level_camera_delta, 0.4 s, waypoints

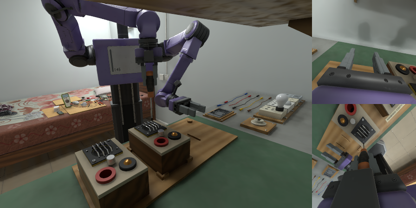R -27 111 597, 0 100 0, -100 0 -5, 30. L 161 235 597, 63 6 -77, -77 0 -63, 54. Camera 1184, -1 32 95, 100 4 0

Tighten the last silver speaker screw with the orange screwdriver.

R504501499500597500471 L500500500
